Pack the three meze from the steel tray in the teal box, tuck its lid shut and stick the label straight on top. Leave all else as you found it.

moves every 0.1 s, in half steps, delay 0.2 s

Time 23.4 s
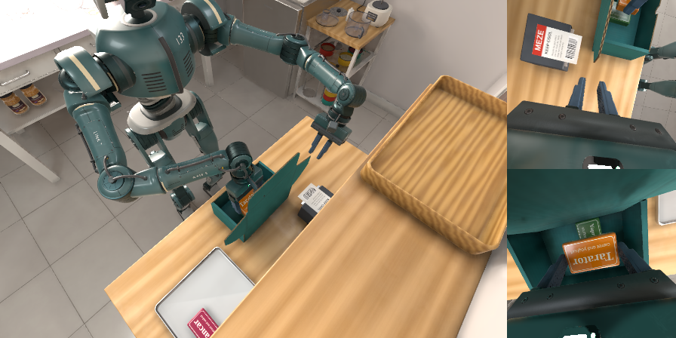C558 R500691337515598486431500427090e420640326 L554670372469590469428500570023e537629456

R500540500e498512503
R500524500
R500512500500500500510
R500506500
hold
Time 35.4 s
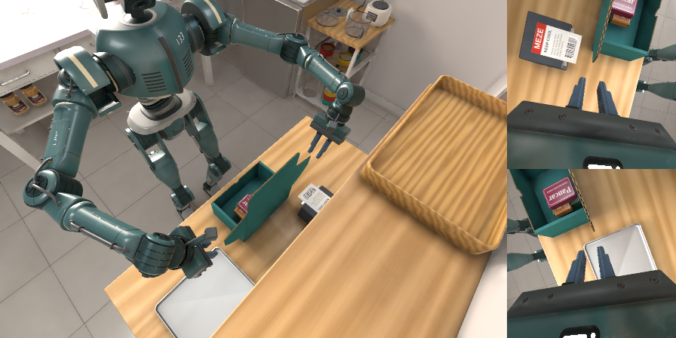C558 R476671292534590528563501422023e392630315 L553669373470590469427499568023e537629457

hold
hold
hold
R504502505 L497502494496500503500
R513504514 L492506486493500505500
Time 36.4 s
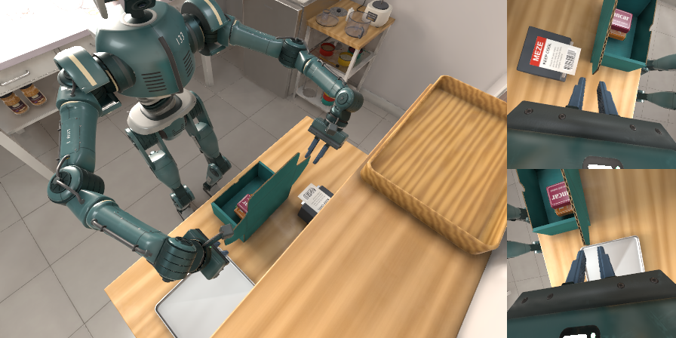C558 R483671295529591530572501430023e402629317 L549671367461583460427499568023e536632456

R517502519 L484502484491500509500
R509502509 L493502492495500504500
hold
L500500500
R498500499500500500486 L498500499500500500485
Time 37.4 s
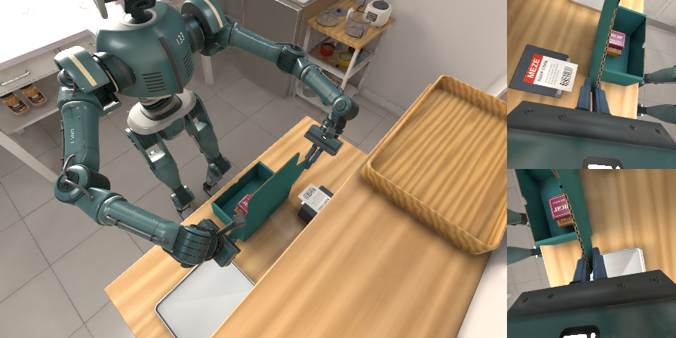C558 R488672301529591530572501430007e405629317 L545673362454574452427499568005e535638454

R500500500500502500500 L499500502500498500497
R499500502500506500500 L496500503500494500500
R495500509500516500500 L491500504500482500500
R490500513500530500500 L485500510500470500500
R487498520500542500500 L476498514500458500500e512502573
R485498526500550500500 L472498514500450500500
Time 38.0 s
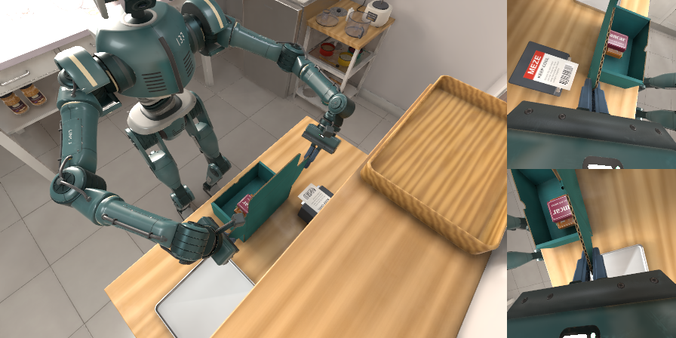C558 R487672302531591528565501424007e403630317 L544673363459575448421499561002e536639458

R486498529502554501500 L470498513500446500507
R491500529502556501500 L466498511502444501500
R495500529500556500500e470492497 L467498507502444501500
R496500532500556500500e476492498 L464498503501444503500
R499498531500556500500e489492499 L464498498501446503500
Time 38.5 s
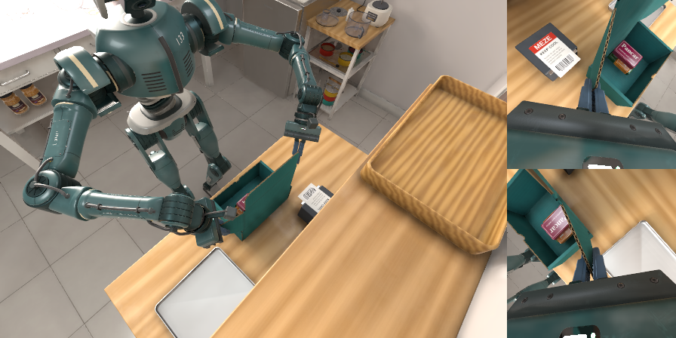C558 R484672308540591510522501403007e389630315 L536673366489575435401500517003e537638476

R502500529500556500500 L465498497501446503500
R505500528500556500500 L465498492499446502500
R507500529500556500500 L467498489500444500500
R512500527500556500500 L469500485500446500500
R513500526498554499500 L472500484497448501500
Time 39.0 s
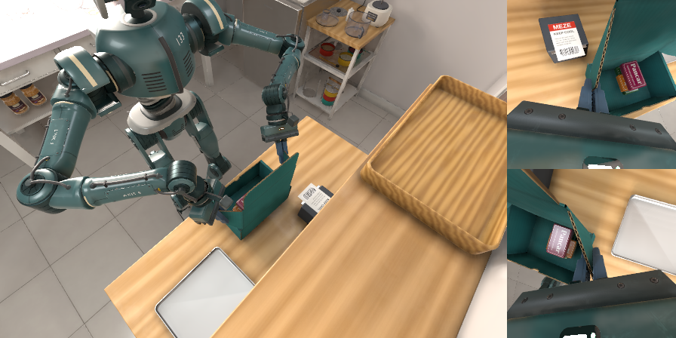C558 R484672316540591488471500404007e387629314 L527673366523575438406500466003e537639473

R513502526497550496500 L474502485494454499500e479514427
R510506524497546494500 L477504487491458495500
R506510522494536490500 L480510491487468490500
R503514520492526489500 L481516496484478484500
R495522518494514490500e499510502 L484524505478490478500
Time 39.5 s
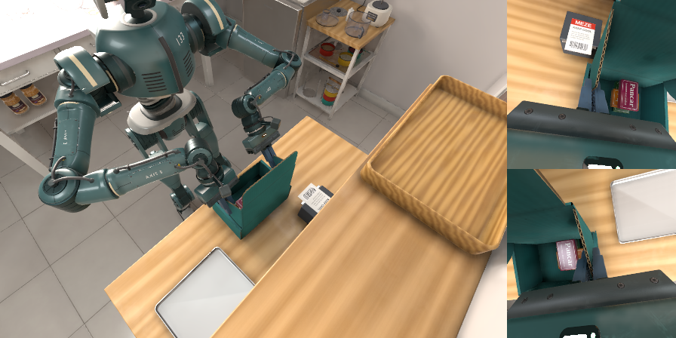C558 R487673323533589469431500428007e397630316 L521673362550571451430500428003e533644454

R491528516495504488500 L486530508475496475500
R489528512498500492500 L490532510476502473500
R491526509500498496500 L492532510480506475500e495524518
R494520506 L497528510487510479500
R497514505 L500522509495512484500
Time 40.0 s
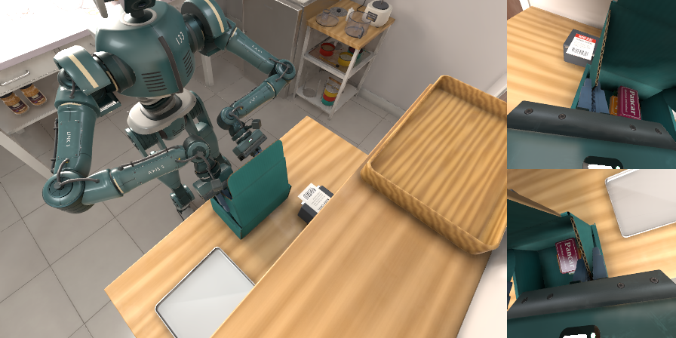C558 R485679327538584461425503434007e397634316 L517679363567544441435497424003e529652453

R498508503503500499500 L501514507501512489500
L502510505505510496500
L501508503505506498500
hold
hold
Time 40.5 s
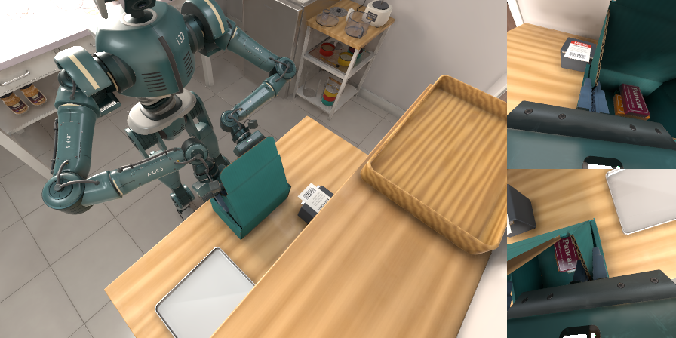C558 R484681328539584462425505434007e395635316 L518681365566533433428501430003e530653458

R501500498500500500509
hold
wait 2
R499500502
R494500506498500499500
R487500516496500495500
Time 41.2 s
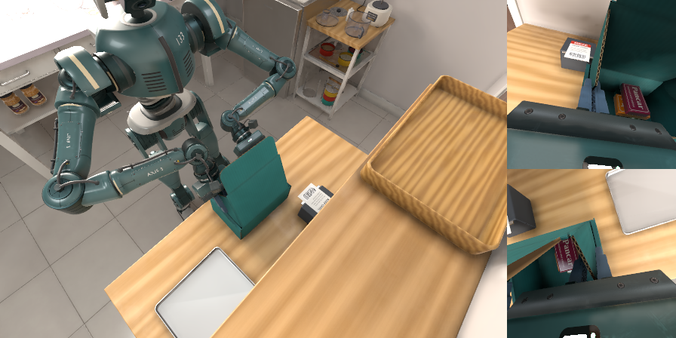C558 R484681327539584462425505434016e395635316 L518681365566533432428501430003e530653459

R476498526495500493500
R464498535492498493500
R457498540490498492500
R451494530492492498500e468492496
R444488510496484507500
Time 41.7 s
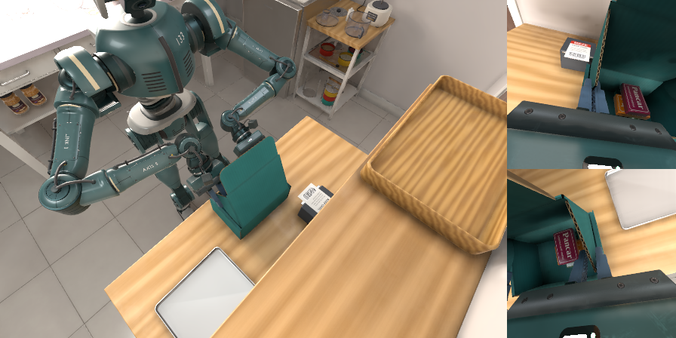C558 R479681333542581459426505433016e392637316 L517681365566533432428501430003e530653459

R441480483499472518500
R441472462502462526500
R457462453501456530540
R481452453500454530540
R506442456496450528540
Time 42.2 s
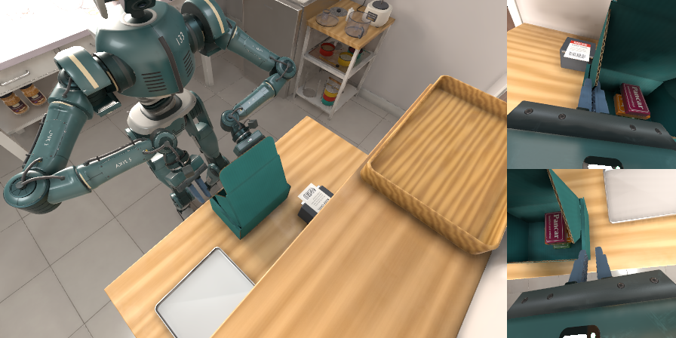C558 R464676332542583465441496420016e376630315 L517682365566533432428501431003e530653459

R523436458493448526533
R533434461492448523500
R533434461492448523500
R533432461492448523500
R533432461490446522500
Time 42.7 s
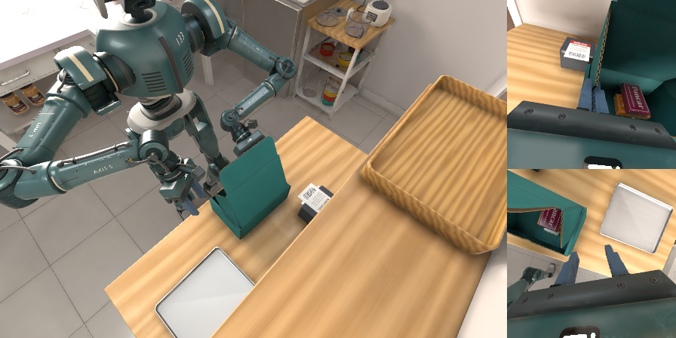C558 R466660321533592478485482403053e376620314 L517682365566533432428501431003e530653459

R536434465490448522500e560458504
R538440473491450520500
R545454493492458518500
R556470519494466515500
R565486543494474510500
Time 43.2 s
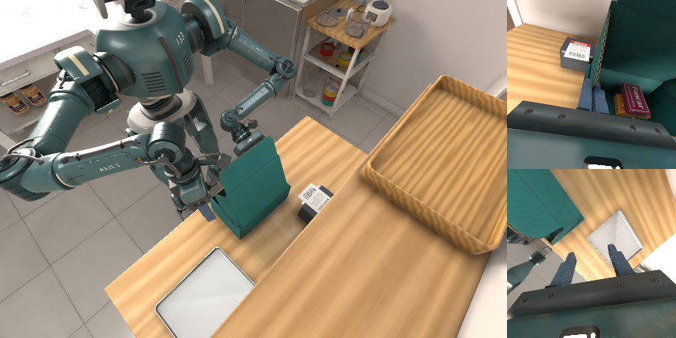C558 R476642312523596485536477410059e391610315 L517682365566533432428501431003e530653459

R573494561495478509500
R573500566496482507500
R571502565496482507500e581486536
R558502553497486505500e564484533
R540500539498490503500
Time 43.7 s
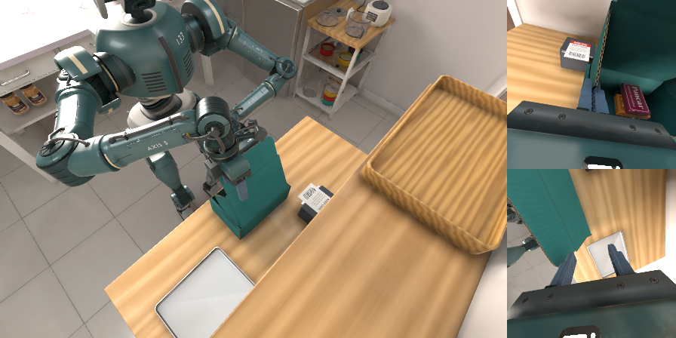C558 R493638324516598485560479423059e413605321 L517682365566533432428501431003e530653459

R523500520
R508500507500498500500
hold
hold
hold
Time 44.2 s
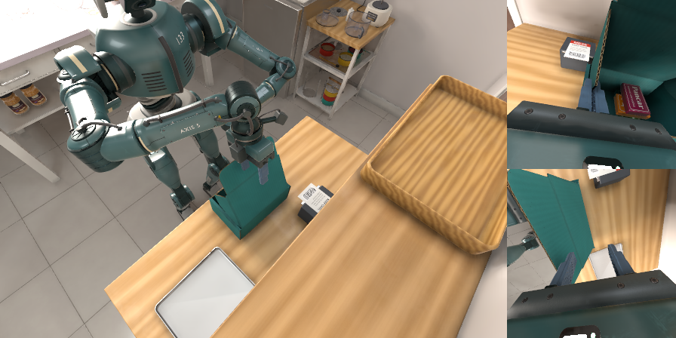C558 R503638333514598485567479428059e424603327 L517682365566533432428501431003e530653459

hold
R501502498
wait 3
R495504504
R490510510502500501500
R481520517503500502500
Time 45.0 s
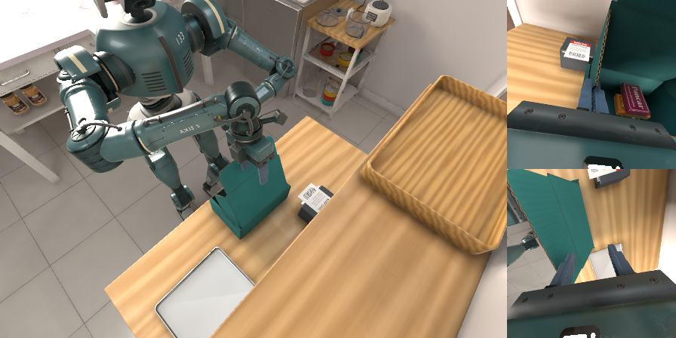C558 R503638333514598485567479429059e424603327 L517682365566533432428501431003e530653459

R476530523504500505500
R476542523508500507500
R479550521510500508500
R486560513510500510500
R492566507510500510500
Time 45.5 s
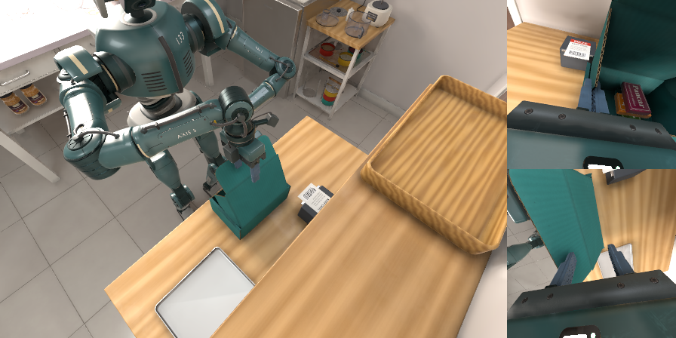C558 R497645339511599489567485428058e421607325 L517683366565534432428501431003e530653459

R498568499510500510500
R504564493509500509500
R505558491506500506500e510520503
R507552492504500505500
R506536494
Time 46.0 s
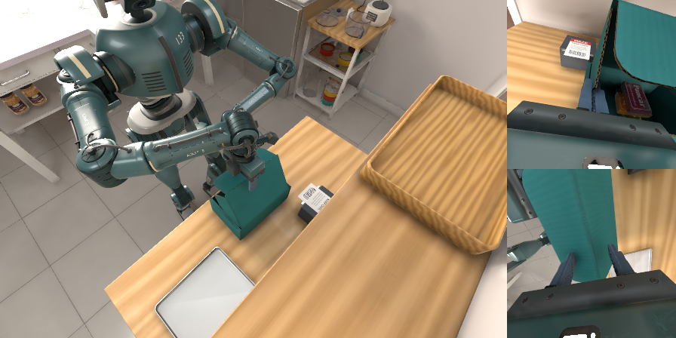C558 R496660340501600499568499427059e422615324 L517683365565534433428502431003e530653459

R505524496
L500500500
R500508496
hold
hold
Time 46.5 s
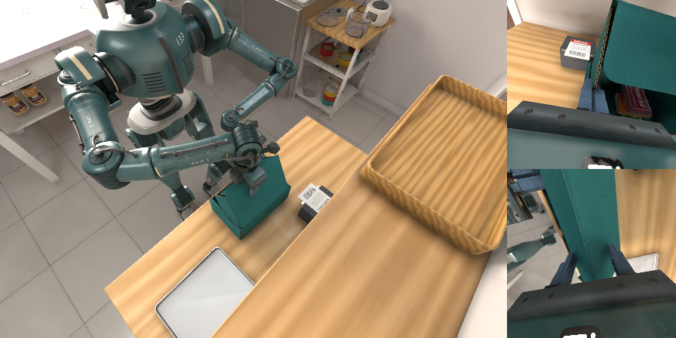C558 R497666339499600501568501427059e423618325 L518682365565534433428502431003e530653459

L500500500501500498513
hold
hold
hold
hold
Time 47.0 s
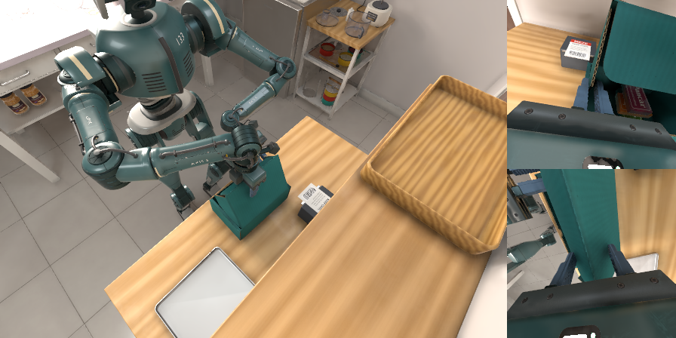C558 R497666339499600501568501427059e423618325 L518682365566534433428502431012e530653459

L495502504501500503500
L491502511504500505500
L482502524510500510500
L477500537516502513500e509486517
L492500551517510514500e520472546
R501504498497500498500 L514496561516516511500e529460580
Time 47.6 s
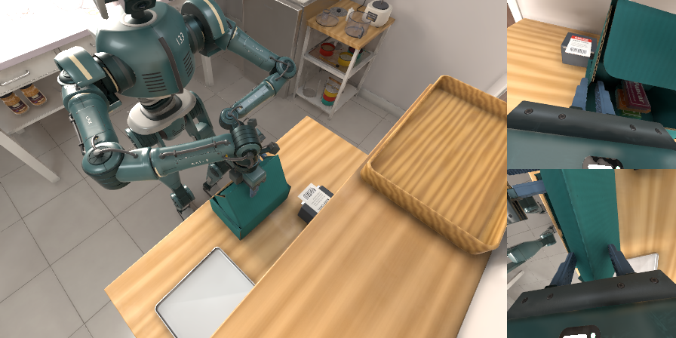C558 R497667339499600501568501427059e423618325 L515682368564539434428502431016e530653460

R496512503494500494500 L537494562512522507500e528448610
R493518508490500492500 L550490558509528500514e519436623
R486530513486500488497 L547492542512528495500
R483540518484500484508 L534492526517524489500
R482548520482500483490 L524492511522522485500
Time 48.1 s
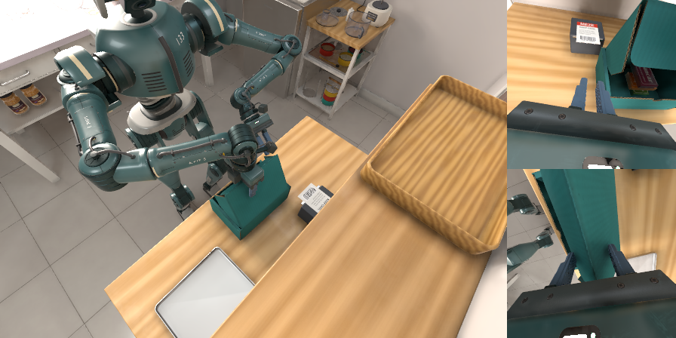C558 R496668340503600497568496427060e421618324 L520681384549552431417505445022e536641482

R484548516482500483500 L517494503524522481500
R485546515486500488505 L518494501524522481500
R488538514492500493508 L515494502522520480500
R491530509502500501500 L515494502522520480500
R492522507510500510506 L515494502524522481500
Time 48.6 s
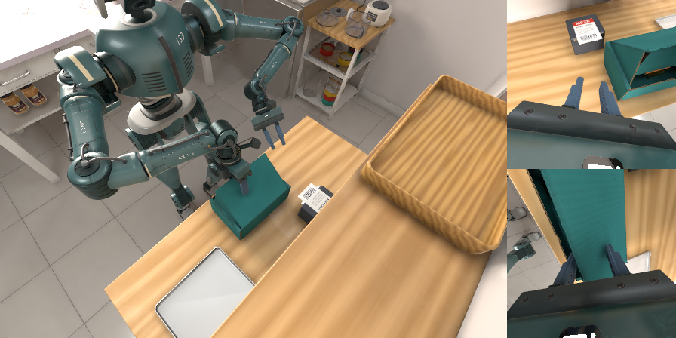C558 R492678344519596480566473430056e415622320 L526679387542560432409525467030e537632490

R491516509515500515500 L517492503525522480500
R492512510516500516519 L517494503523522479500
R490512510516500513500 L515494502522522480500
R491510509512500511500 L514492503524520481500e504468489
R491512509510500510500 L514492503524520481500
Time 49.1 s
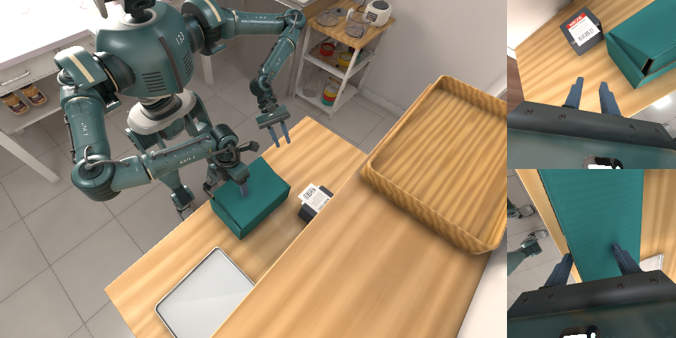C558 R490683347512598487567482428077e415625321 L531677388540567438412547493030e538625490

R491514509510500510500 L517492503523522479500
R493516508509500509500 L517492503522522480500
R496518507510500508500 L517492503524520481500
R497518505508500507500 L515492502524520481500
R498516503506500506500 L514492503523522479500
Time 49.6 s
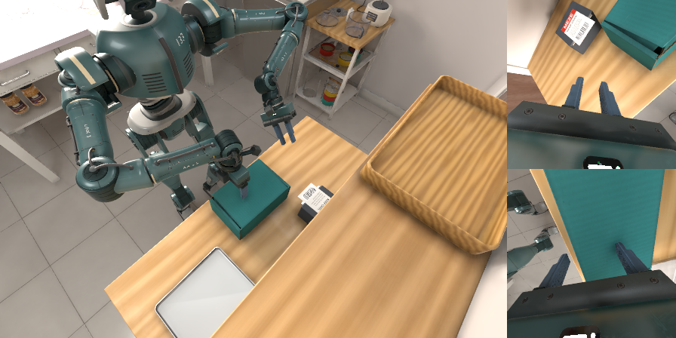C558 R488685348504600496568494427084e416627321 L535675389541572445423560522030e538618488

R499512502 L516492504522520480500
R499508502503498504500 L516494504520518484500
R499506502 L511494501516514488500
R499506502503500502500 L506496501509510491500
L504498500505504496500
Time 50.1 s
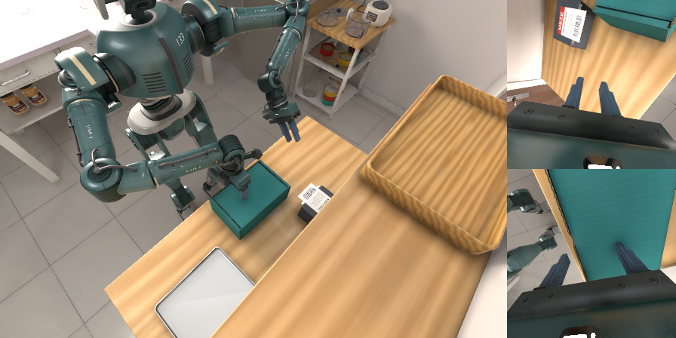C558 R487688349500600499569499427084e417629322 L539673390544576453441564549030e539613485

hold
L501502498500500500500
hold
R499504502502500501460 L499502497
R499494502502500501460e500492500 L501504487
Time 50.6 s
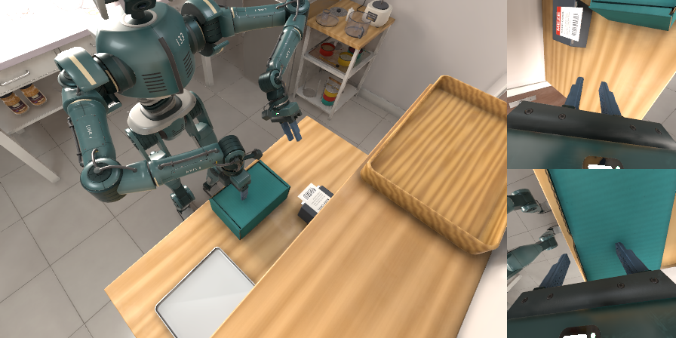C558 R487688349500600500568500427084e417629322 L540672390545577455446564554030e539612484

R499482497501500503460e503484499 L502508471
R504466480502500501460e501480498 L503516449
R509458464502500501460e499476497 L504524427
R513458441500500500460 L504528411
R516468426500500500460 L506530407
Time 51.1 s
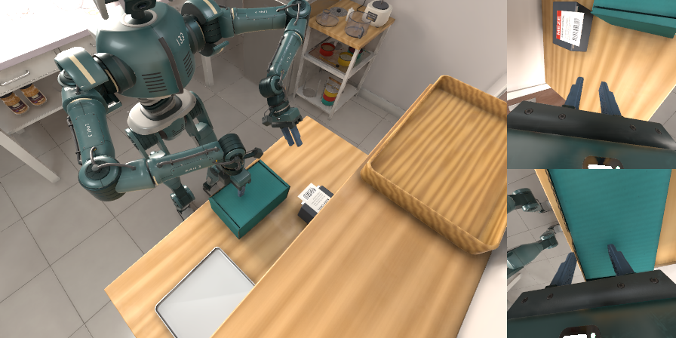C558 R488684347500600500568500427054e417626322 L540675384545577455446564554030e539613477

R519472421500500500465 L505526409498500499500e485512412
R518478427 L505526418
R511486447 L504518440
R508490465 L503512463
R504494484 L501506482
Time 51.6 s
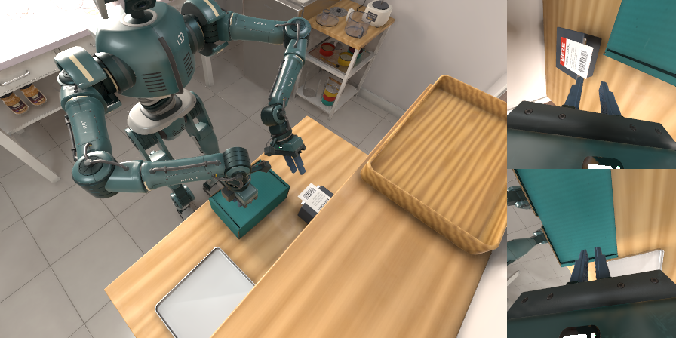C558 R492675329500600501568501427009e417621322 L542682360546576455446564554030e537617454

L500502496
R500500500
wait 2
L504506497
L510512494
L517524491500498500500
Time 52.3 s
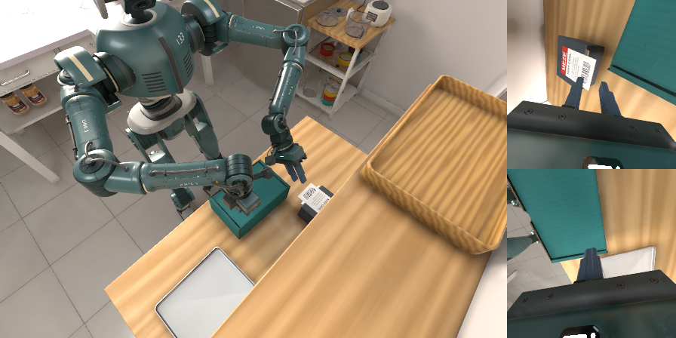C558 R493674324500600501568501427000e418621322 L542684355546576454446565554030e535618449

L519532486
L524532481
L527524481501498498500
L522510480
L517496482500500500500
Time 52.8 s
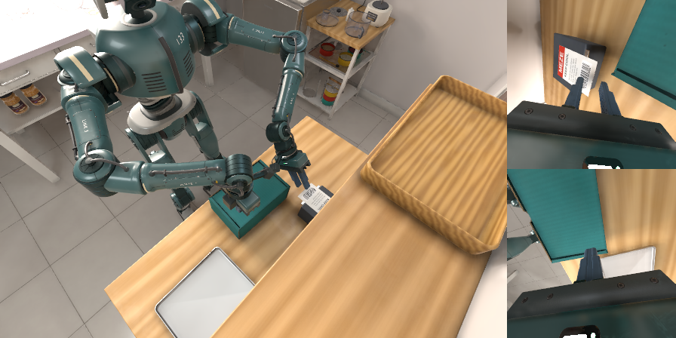C558 R493674324500600501568501427000e418621322 L547690352546576455445565553030e534622446

L514486487
L509482491
L506484494
L506488494
hold
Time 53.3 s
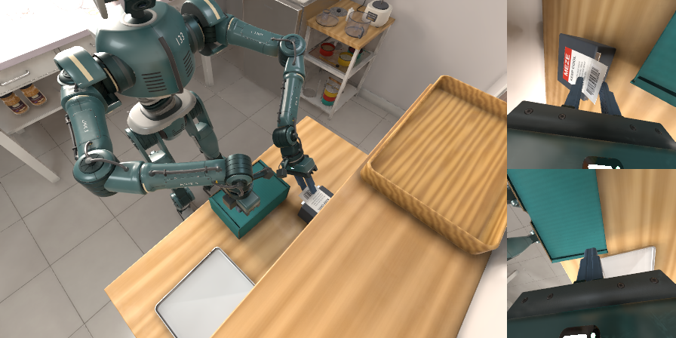C558 R493674324500600500568501427000e418621322 L551689348546577455445564553030e533623443

hold
L503500499500500500470
hold
hold
L504504497
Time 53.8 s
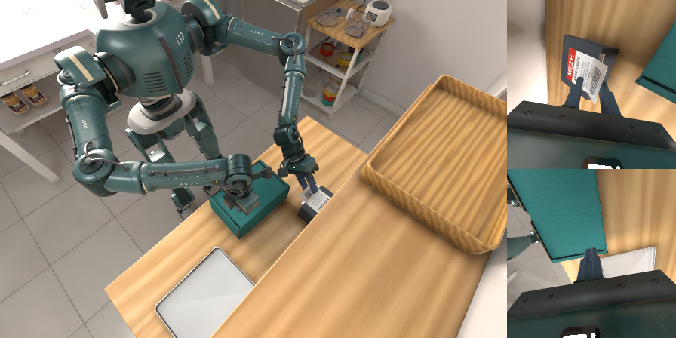C558 R493674324500600500568501427000e418621322 L552687348546577455445564554027e533622443

hold
hold
hold
hold
hold
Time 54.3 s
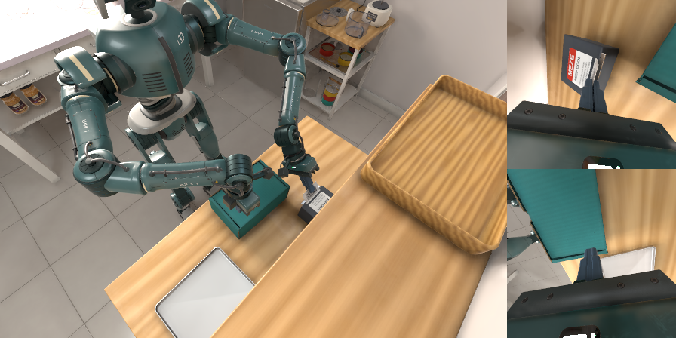C558 R493674324500600501568501427000e418621322 L552687347546577455445564554000e533622443

L497492501497500498500
L496482503492500493500e505488512
L494466506485500485500e507484516
L493454508481498480500
L486450508479500479500
L478446506478500478500
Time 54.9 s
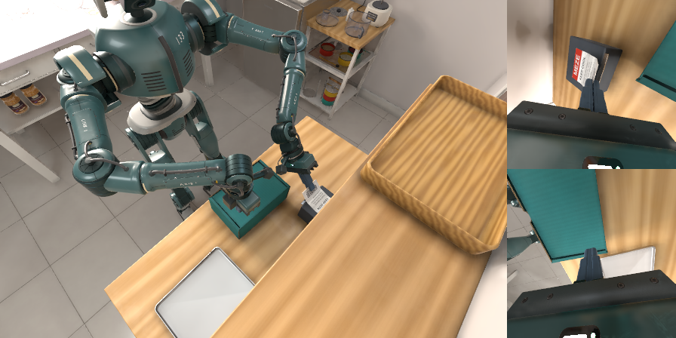C558 R493674324500600501568500427000e418621322 L551683348551571451449571549000e534620445

L457456508480500482500
L434468507484502487500
L416480506490504490500e494502483
L404488504491504491500e487502465
L398494503491504491500
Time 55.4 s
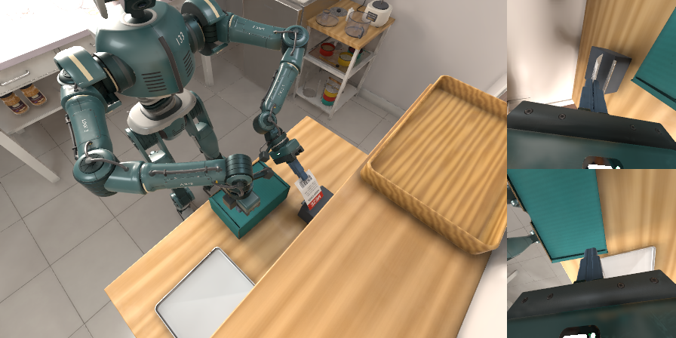C558 R493674324500600501568501427000e418621322 L544672350561553441462585536000e535620449

L397498504493502492500
L397500504492502493500
L397500504492504493500e466518442
L401500505492504493500e463516443
L413500504492502493500e463518447
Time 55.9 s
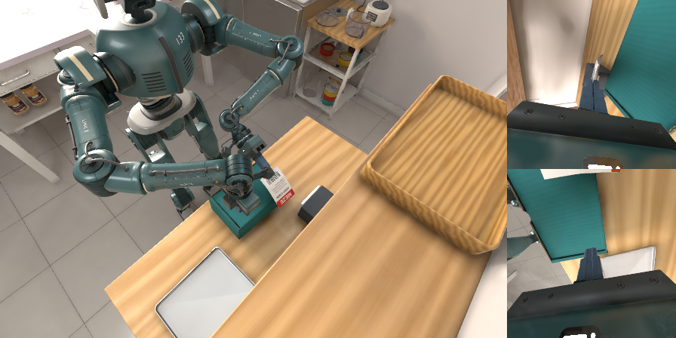C558 R493674324500600501568501427000e418621322 L515669351563541434471591530000e530623438

L435500502494502494500
L458500502497502496500
L479500500
hold
hold
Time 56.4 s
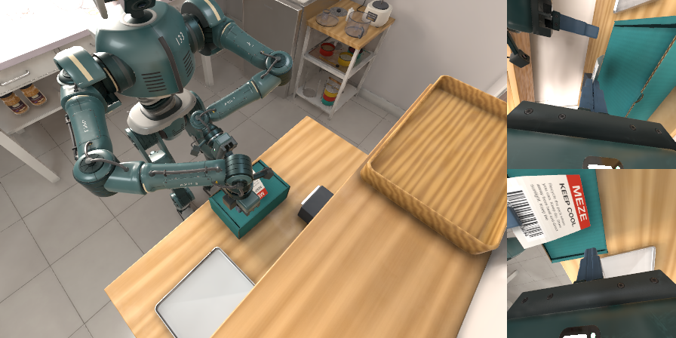C558 R493674324500600501568501427000e418621322 L494669352563534431477594525000e522627425

hold
L504508500
L509516500
R503504504 L510528503
R506510510 L509538505
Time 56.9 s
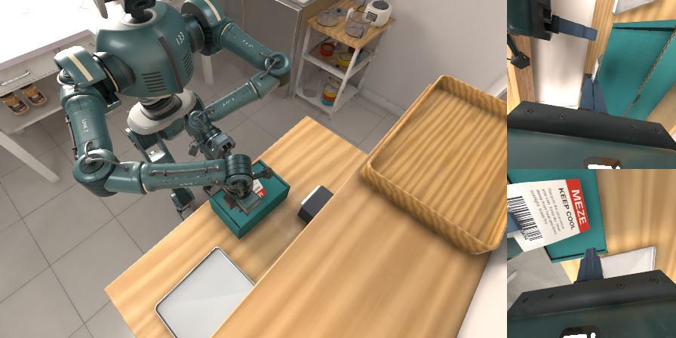C558 R493674324500600501568501427000e418621322 L494670352563534430477594525000e521627425

R514518519498500499500 L504542505
R525522530 L499540506
R536526538500502500500 L494536506e491518495
R546528541 L494530506e492510493
R545532539 L495520504e495510497
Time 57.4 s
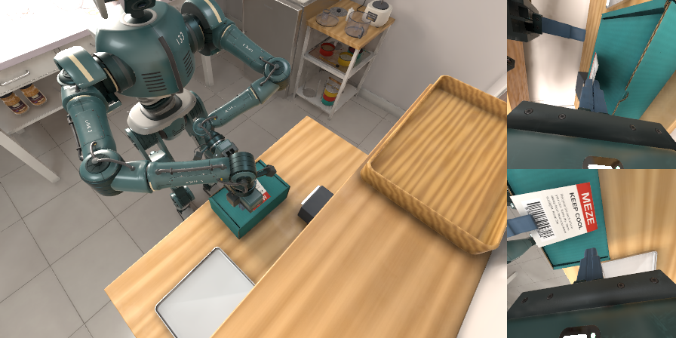C558 R496677328500600500568500427000e421623323 L495679353563534430477594525000e521633426

R538532535 L499512502
R526530524 L500504500
R514526512
R504520505
R502512501
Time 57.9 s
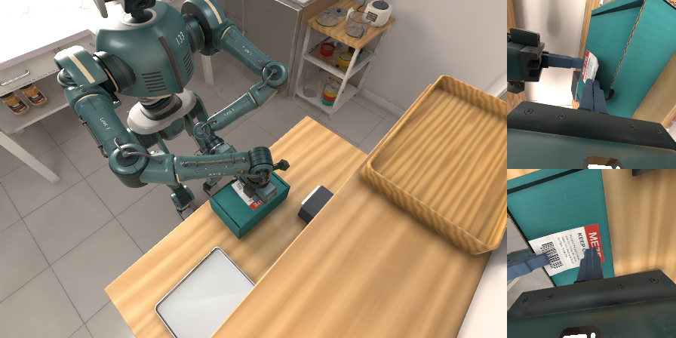C558 R506685338500600500568500426000e431627331 L494684354563534430477594525000e520635425

hold
R500510500
L500500500500500500500
hold
L500500500500500500516
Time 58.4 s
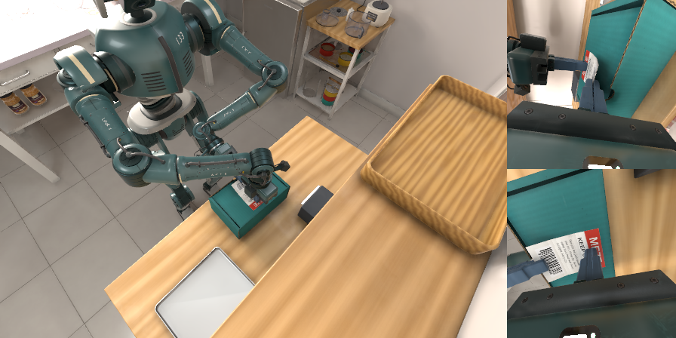C558 R507687338500600500568500426000e432628332 L494684354563534431477594525000e520635425

hold
L500498500
L500496500
L500496500
L499494502502500501500
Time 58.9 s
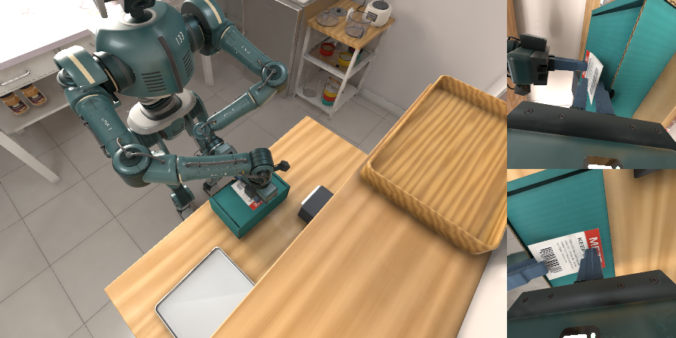C558 R507687338500600500568500426000e432628331 L494684354563534431477594525016e520635425

L496492507503500502500
L494490519504500505500
L495486529509500509500
R500506500 L514480540516500513500
R499502502 L538474546522500519500
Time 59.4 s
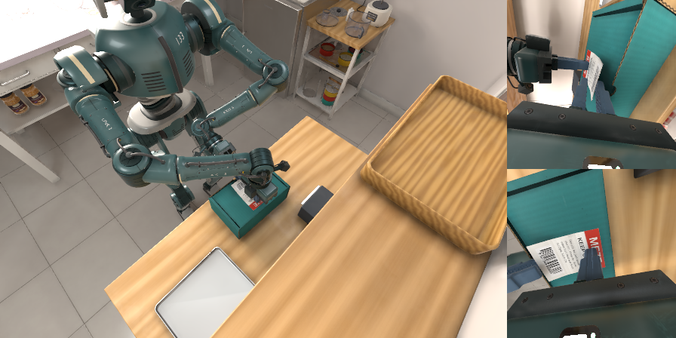C558 R507687338500600500568500426000e432628331 L493682356563536431476593527016e521634426

R492494510 L563472547527504522500e561442587
R485488519 L579474547530512521500e565428614
R473490528 L588476544530518521500
R467500534e479496484 L590480543530520521500
R477514524 L590484541530522521500
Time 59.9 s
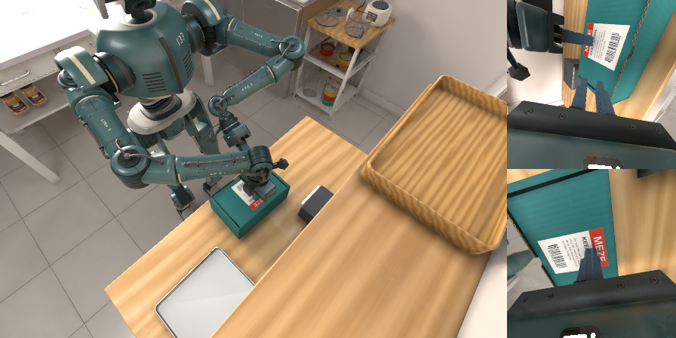C558 R506687340500600500568500426000e431627330 L503676367554557438463582544016e534622446

R490520510 L581486536526522519500
R496516503 L562488525519516515500
L541492516513512510500
R496502503 L518498508507506504500
R494494506
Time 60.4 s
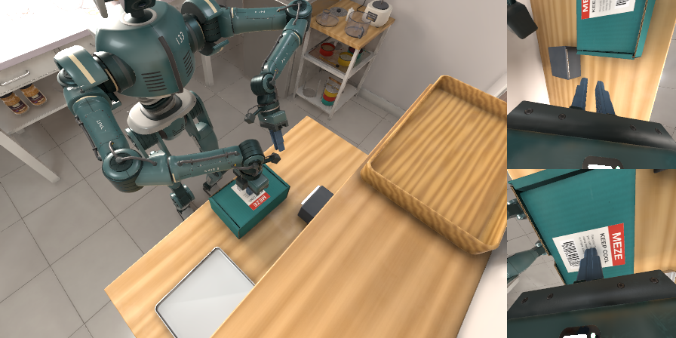C558 R501688345501600499568499426000e427628328 L526670378528581448461559571016e539610474

R483490518
R475488529
R471500532 L500500500
R476512526
R488516514
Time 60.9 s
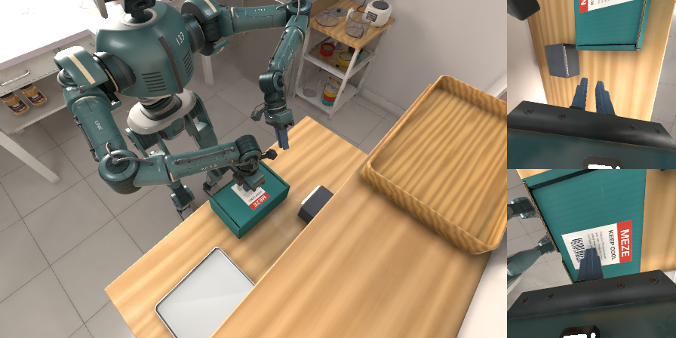C558 R497686349500600500568500426000e425627327 L529670380526583450462556573016e539610476

R497514505
R500510500
hold
hold
hold
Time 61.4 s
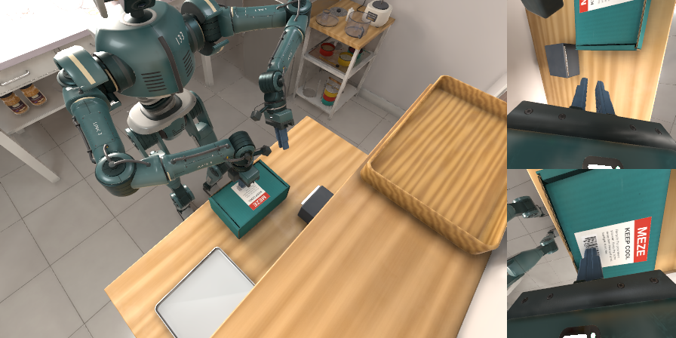C558 R494688352500600500568499426000e424629326 L529670380526583450462556573016e539610476

R498498499 L503500504500500500540
R495484497 L507500508500500500540
R483466490 L513500514500500500540
R463454480500500500540e463470477 L514500519
R442456465500500500540 L514500524
R422464454500500500540 L516500525
R412470449500500500540 L517500523
